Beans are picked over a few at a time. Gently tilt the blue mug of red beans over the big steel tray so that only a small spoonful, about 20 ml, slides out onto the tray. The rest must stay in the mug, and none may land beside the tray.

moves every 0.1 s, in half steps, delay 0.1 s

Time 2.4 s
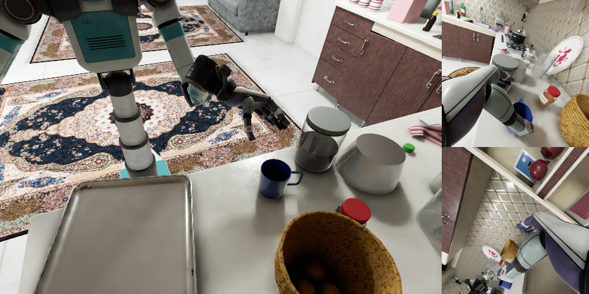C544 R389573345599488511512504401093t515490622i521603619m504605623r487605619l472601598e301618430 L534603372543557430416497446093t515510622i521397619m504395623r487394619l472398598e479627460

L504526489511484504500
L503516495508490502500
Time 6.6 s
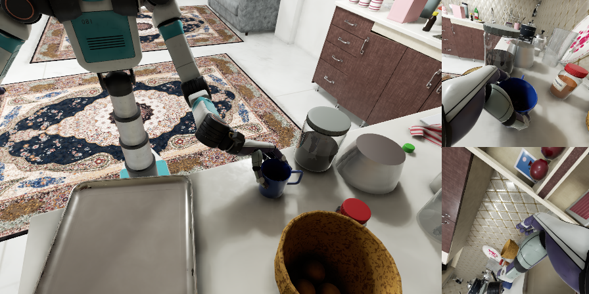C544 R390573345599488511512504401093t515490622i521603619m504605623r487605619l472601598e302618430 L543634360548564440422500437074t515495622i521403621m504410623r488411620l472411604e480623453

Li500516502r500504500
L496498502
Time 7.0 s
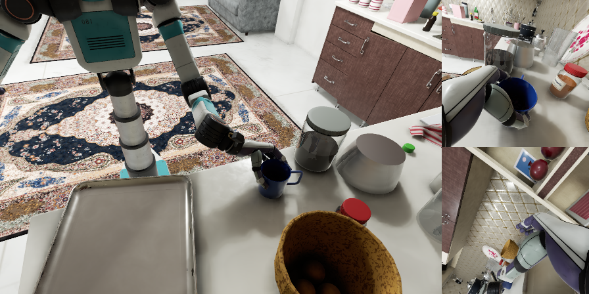C544 R390573345599488511512504401093t515490622i521603619m504605623r487605619l472601598e301618430 L542634359548564440422500437073t515495623i521403621m504409623r487412620l472412605e479623453

hold
L499488506
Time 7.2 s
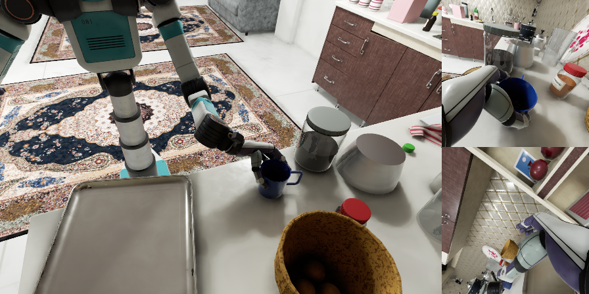C544 R390573345599488511512504401093t515490622i521603619m504605623r487605619l472601598e301618430 L542634359548564440422500438073t515495623i521403621m504409623r487412620l472412605e479623453

L497476505
L489456503500502500500
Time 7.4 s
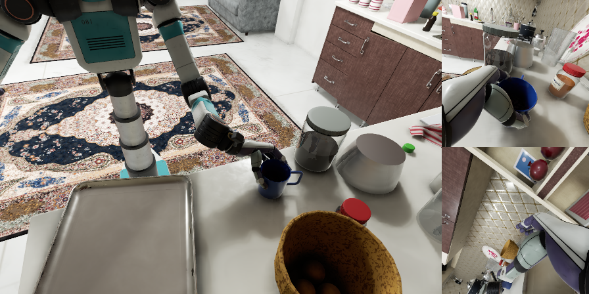C544 R390573344599488511512504401093t515490622i521603619m504605623r487605619l472601598e302618430 L542633359548565441422500438073t515495623i521403621m504409623r487412620l472412605e480623453

L480444498498508499500
R493498508 L471450495498520499500e510486487
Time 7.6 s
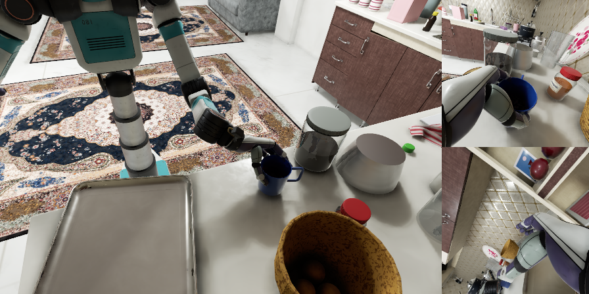C544 R390573345599488512512504401093t515490622i521603619m504605623r487605619l472601598e302618430 L541628359547565440421500438073t515495623i521403621m504409623r487412620l472412605e480623452

R495498502 L467462488500530500500i500514503m501517499e514490499
R497500498 L468476484502536501500
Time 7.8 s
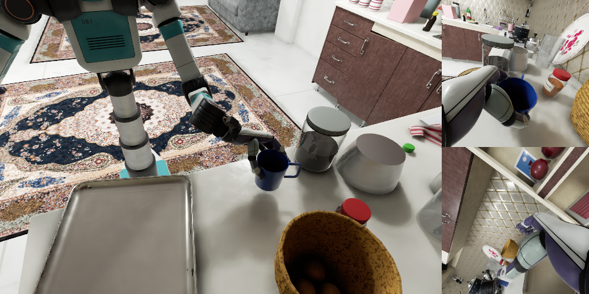C544 R390573346599488511512504401093t515490622i521603619m504605623r487605619l472601598e301618430 L538623358542564436416500446073t515495623i521403621m504409623r487412620l472412605e480623453

L469482485500538500500
L468484487502536501500
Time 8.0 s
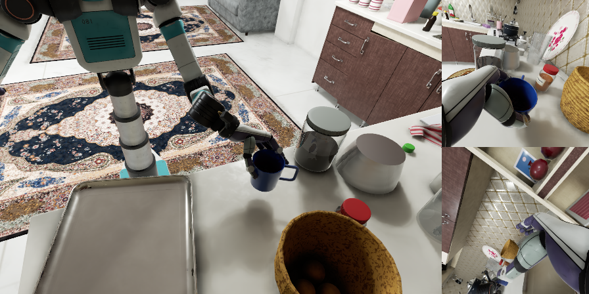C544 R390573345599488511512504401093t515490622i521603619m504605623r487605619l472601598e302618430 L534621356532565431409500458075t515495623i521401620m504410623r487412620l472412605e482623456

L470486492504536500500
L474488490507536499500
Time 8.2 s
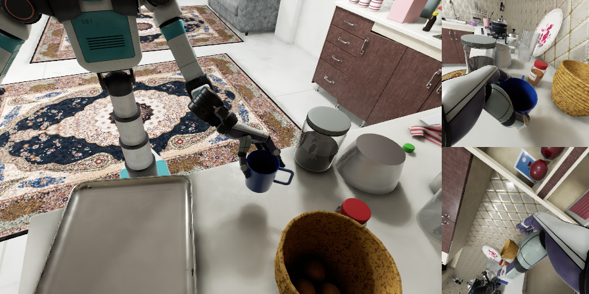C544 R389573345599488511512504401093t515490622i521603619m504605623r487605619l472601598e301618430 L530620354522566428404500471075t515495623i521401620m504410623r487412620l472412605e483624458

R499498502 L475490488509534500500
L472490489509534500500e527480490
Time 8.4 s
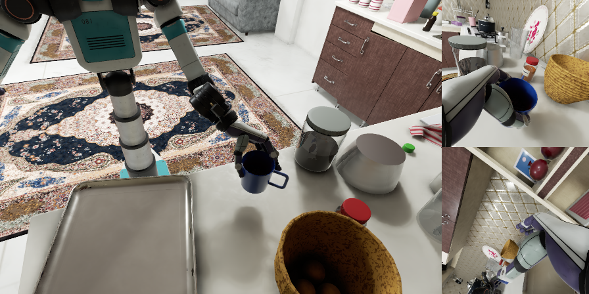C544 R390573345599488511512504401093t515490622i521603619m504605623r487605619l472601598e302618430 L528620353515567427402501481075t515495623i521401620m504410623r487412620l472412605e485624460

L467490488510536499500
R496498507 L467490488510536499500
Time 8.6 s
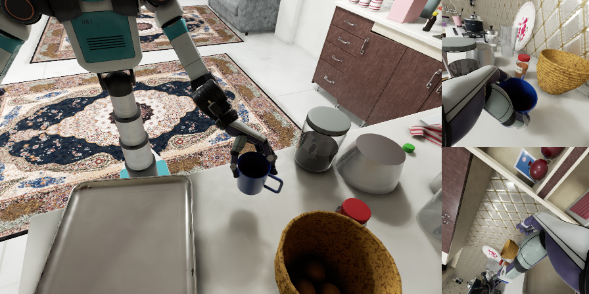C544 R390573344599488511512504401093t515490622i521603619m504605623r487605619l472601598e302618430 L524619350503571429400502497075t515495623i521401620m504410623r487412620l472412605e488623461

L469492489510534499500
L468496491511534497500
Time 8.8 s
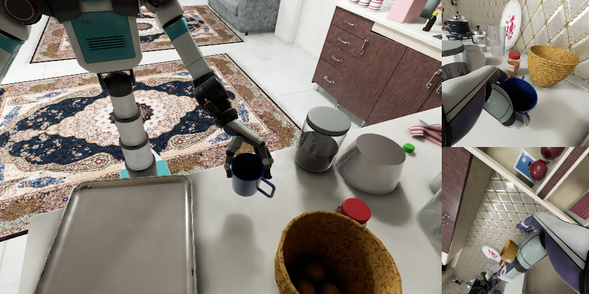C544 R389573345599488511511504401093t515490622i521603619m504605623r487605619l472601598e301618430 L519618348494573432401502511075t515495623i521401620m504410623r487412620l472412605e491621461

L469494489510534494500
L471496486510534494500
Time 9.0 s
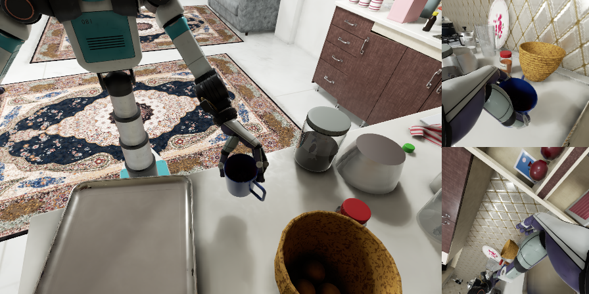C544 R389573345599488511512504401093t515490622i521603619m504605623r487605619l472601598e301618431 L515618347487576436403503524075t515495623i521401620m504410623r487412620l472412605e492620461

L469496485510534494500
L465496485511532493500
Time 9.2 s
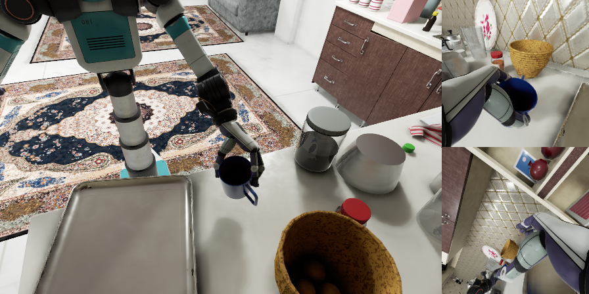C544 R390573345599488511512504401093t515490622i521603619m504605623r487605619l472601598e302618430 L512618345481579442407504536075t515495623i521401620m504410623r487412620l472412605e494618461

L461494483511532493500
L461498480511534493500
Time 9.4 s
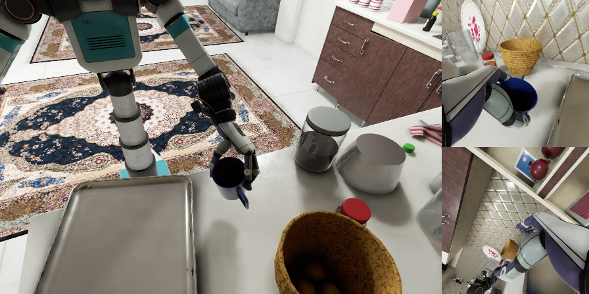C544 R390573345599488511512504401093t515490622i521603619m504605623r487605619l472601598e302618430 L508618344477582448412505547075t515495623i521401620m504410623r487412620l472412605e496616460

L461498480510534490500e507468460
L460498482509534489500e503468458
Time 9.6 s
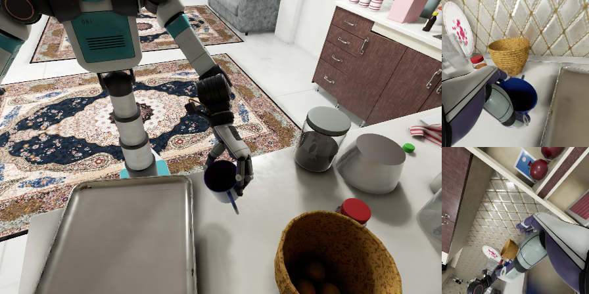C544 R390573345599488511512504401093t515490622i521603619m504605623r487605619l472601598e301618430 L505618342473584453417505556075t515495623i521401620m504410623r487412620l472412605e497614458

L457496483509532489500e498470455
L455498482510532487500
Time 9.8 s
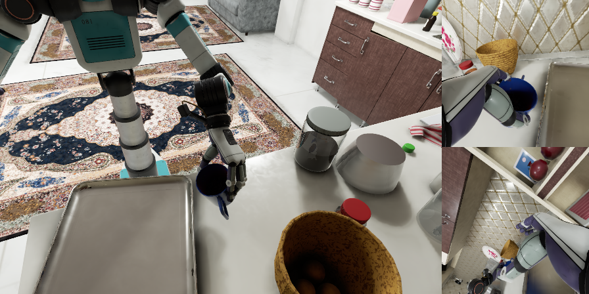C544 R390573345599488511512504401093t515490622i521603619m504605623r487605619l472601598e301618430 L499619339471588461428507569075t515495623i521401620m504410623r487412620l472412605e498611455

L455500482509532484500
L453500482509530484500
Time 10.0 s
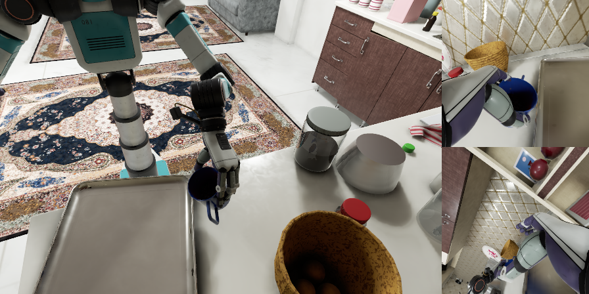C544 R390573344599488511512504401093t515490622i521603619m504605623r487605619l472601598e302618430 L495619336472590468437507577075t515495623i521401620m504410623r487412620l472412605e499609452

L447500484508530482500
L444502477507528479500
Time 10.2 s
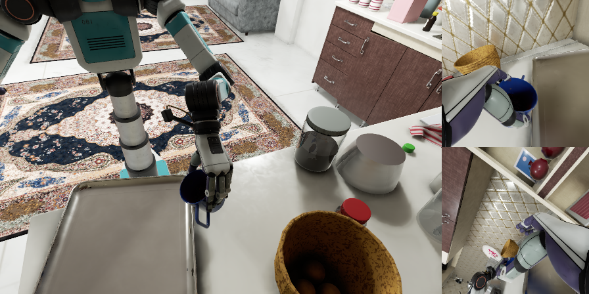C544 R390573345599488512512504401093t515490622i521603619m504605623r487605619l472601598e301618430 L490620335474593474446508584075t515495623i521401620m504410623r487412620l472412605e498607449

L442506472507526479500
L440506473507524476500
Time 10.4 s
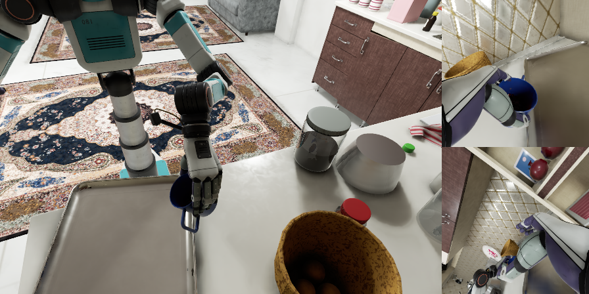C544 R390573345599488511512504401093t515490622i521603619m504605623r487605619l472601598e301618430 L484621332480596480456510589075t515495623i521401620m504410623r487412620l472412605e496605446

L438504479507522472500
L440506480507514467500
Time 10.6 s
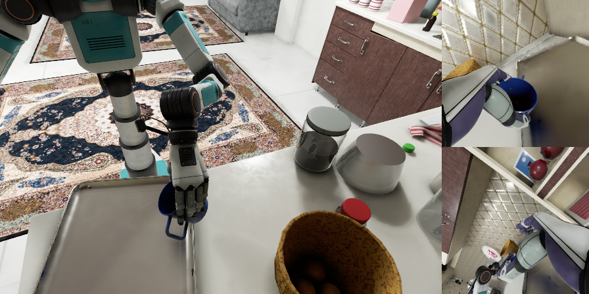C544 R390573345599488511512504401093t515490622i521603619m504605623r487605619l472601598e301618430 L479622329485597483463511592075t515495623i521401620m504410623r487412620l472412605e493604441

L446512478505506466500
L451516481505504466500
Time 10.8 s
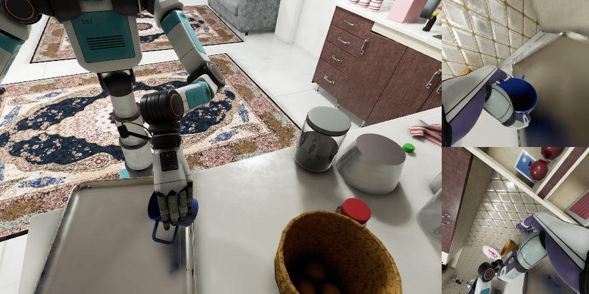C544 R390573345599488511512504401093t515490622i521603619m504605623r487605619l472601598e301618430 L472623326499599487471512595075t515495623i521401620m505410623r487412620l472412605e490602436

L460514489506502465500
L472510496505500464500
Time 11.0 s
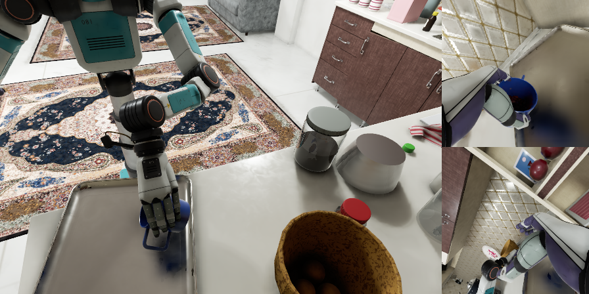C544 R390573345599488511512504401093t515490622i521603619m504605623r487605619l472601598e301618430 L468626324511599489474513596075t515495623i521401620m505410623r487412620l472412605e485601432

L480508498504500468500
L485508503503500470500
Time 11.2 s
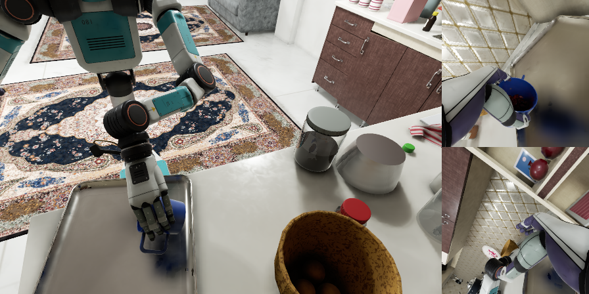C544 R390573344599488511512504401093t515490622i521603619m504605623r487605619l472601598e302618430 L466627322525597491476515596075t515495623i521401620m505410623r487412620l472412605e482600429

L487506507503500470500
R498498508 L487506507504500472500i500515503m499516498r501504500
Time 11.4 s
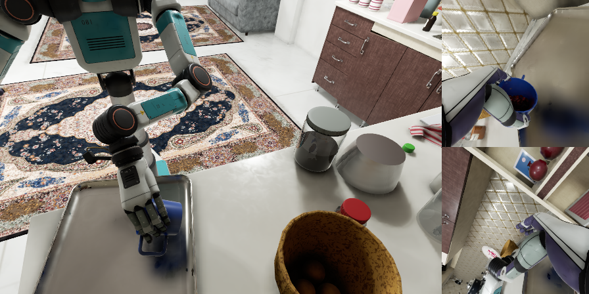C544 R389573345599488511511504401093t515490622i521603619m504605623r487605619l472601598e301618430 L464628322535593492478516596075t515495623i521401620m505410623r487412620l472412605e479599427

R501498503 L494508503505500475500
R503500499 L495510502503500479500e471482479
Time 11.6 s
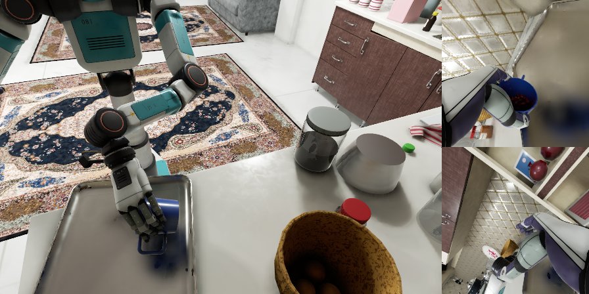C544 R389573346599488511512504401093t515490622i521603619m504605623r487605619l472601598e301618431 L463629323544589494479517596075t515495623i521401620m504410623r488412620l472412605e476599426

R502498501 L496506502503500483500
L495500504502500488500
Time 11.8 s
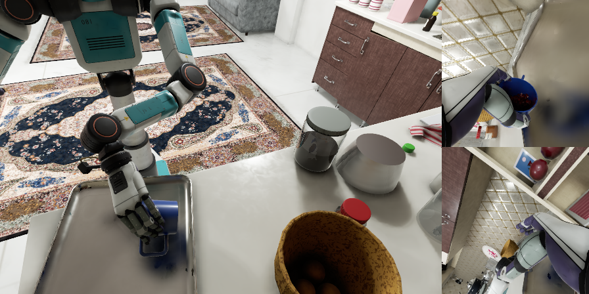C544 R390573345599488511512504401093t515490622i521603619m504605623r487605619l472601598e301618430 L463631322551586495481517597075t515495623i521401620m504410623r488412620l472412605e475598425

L495498504
R497500501 L496498502499500497500
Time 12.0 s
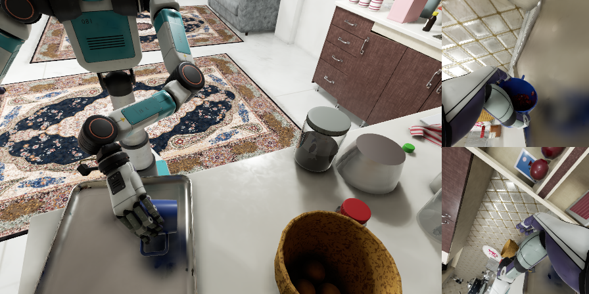C544 R390573345599488511512504401093t515490622i521603619m504605623r487605619l472601598e302618430 L463631323554584496481517597075t515495623i521401620m504410623r488412620l472412605e473597424

hold
hold
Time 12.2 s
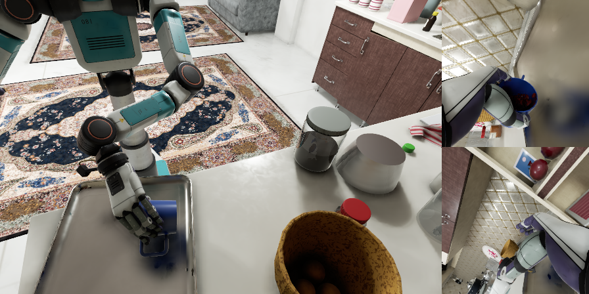C544 R390573345599488511512504401093t515490622i521603619m504605623r487605619l472601598e301618430 L463631322555584496481517597075t515495623i521401620m504410623r488412620l472412605e473597424

hold
R497498505 L499496506
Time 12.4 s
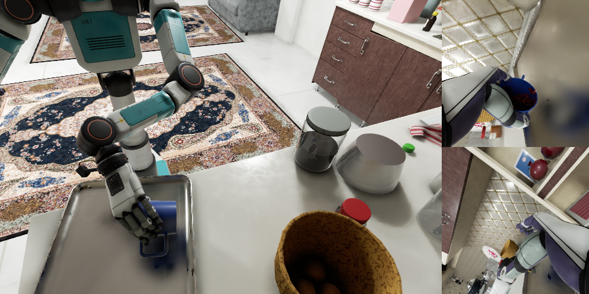C544 R390573344599488511512504401093t515490622i521603619m504605623r487605619l472601598e302618430 L463631322555584496481517597075t515495623i521401620m504410623r488412620l472412605e473597424

R496498507 L499496506
L496496507
